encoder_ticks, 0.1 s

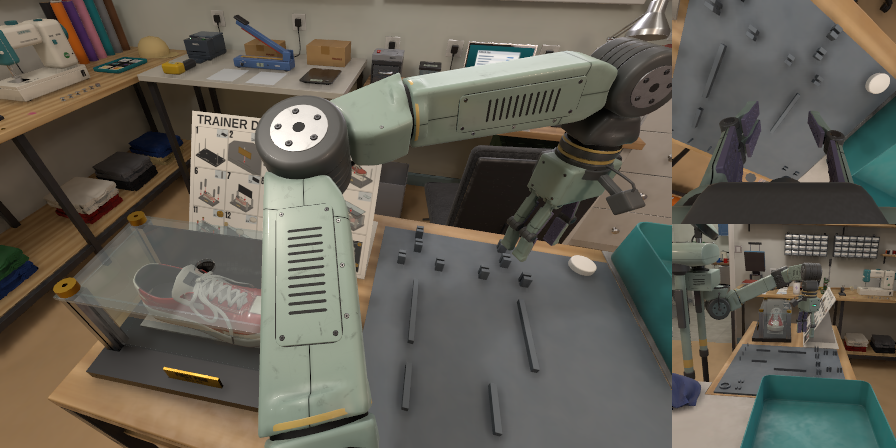R joints -22 113 79 96 66 98 75, 647 -249 179, -1 0 -100, 45 -89 -1, 62. Torso joints 616. Base. Head 9 41. Camera 239 12 534, 74 11 -66, 15 -99 0
1800,3329,2942,3139,2794,3168,2900,62,616,0,0,2048,2145,2519

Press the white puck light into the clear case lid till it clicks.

1894,3316,2991,3031,2824,3159,2905,62,616,0,0,2048,2144,2519
